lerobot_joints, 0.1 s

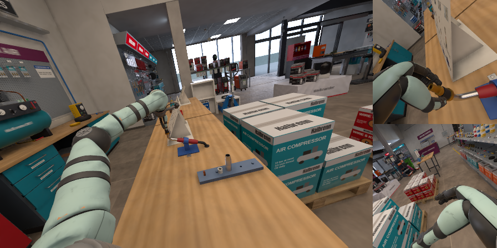R joints 21 105 59 144 -127 108 -62, 385 -242 340, 73 58 -37, 57 -81 -14, 81, tips 13 -10 103, 18 89 104, 3 90 105. L joints 114 100 -92 71 103 -100 96, 523 647 182, 1 -1 -100, -33 -94 1, 20, tips 11 -24 104, 21 -57 106, 4 -55 104. Torso joints 143. Base. Head 47 12. Camera 202 69 439, 59 72 -37, 71 -68 -19
{"right_j1.pos": 21.2, "right_j2.pos": 104.7, "right_j3.pos": 58.8, "right_j4.pos": 144.0, "right_j5.pos": -127.3, "right_j6.pos": 107.7, "right_j7.pos": -61.7, "right_grip.pos": 100, "right_thumb_x.pos": 12.6, "right_thumb_y.pos": -10.3, "right_thumb_z.pos": 103.3, "right_index_x.pos": 17.8, "right_index_y.pos": 89.0, "right_index_z.pos": 104.3, "right_middle_x.pos": 3.4, "right_middle_y.pos": 89.6, "right_middle_z.pos": 105.3, "left_j1.pos": 113.7, "left_j2.pos": 100.4, "left_j3.pos": -91.9, "left_j4.pos": 71.2, "left_j5.pos": 103.3, "left_j6.pos": -99.6, "left_j7.pos": 95.9, "left_grip.pos": 24, "left_thumb_x.pos": 11.0, "left_thumb_y.pos": -23.7, "left_thumb_z.pos": 104.0, "left_index_x.pos": 20.5, "left_index_y.pos": -57.0, "left_index_z.pos": 105.5, "left_middle_x.pos": 4.1, "left_middle_y.pos": -54.9, "left_middle_z.pos": 103.8, "t1.pos": 143.4, "forward.pos": 0.0, "left.pos": 0.0, "turn_left.pos": 0.0, "pan.pos": 47.2, "tilt.pos": 11.8}

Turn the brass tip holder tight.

{"right_j1.pos": 21.2, "right_j2.pos": 104.6, "right_j3.pos": 58.8, "right_j4.pos": 144.1, "right_j5.pos": -127.3, "right_j6.pos": 107.6, "right_j7.pos": -61.6, "right_grip.pos": 100, "right_thumb_x.pos": 12.6, "right_thumb_y.pos": -10.3, "right_thumb_z.pos": 103.3, "right_index_x.pos": 17.8, "right_index_y.pos": 89.0, "right_index_z.pos": 104.3, "right_middle_x.pos": 3.4, "right_middle_y.pos": 89.6, "right_middle_z.pos": 105.3, "left_j1.pos": 115.8, "left_j2.pos": 92.0, "left_j3.pos": -95.9, "left_j4.pos": 61.9, "left_j5.pos": 108.7, "left_j6.pos": -116.6, "left_j7.pos": 122.0, "left_grip.pos": 24, "left_thumb_x.pos": 11.0, "left_thumb_y.pos": -23.4, "left_thumb_z.pos": 104.0, "left_index_x.pos": 20.5, "left_index_y.pos": -57.1, "left_index_z.pos": 105.5, "left_middle_x.pos": 4.1, "left_middle_y.pos": -54.9, "left_middle_z.pos": 104.3, "t1.pos": 143.6, "forward.pos": 0.0, "left.pos": 0.0, "turn_left.pos": 0.0, "pan.pos": 47.2, "tilt.pos": 11.8}
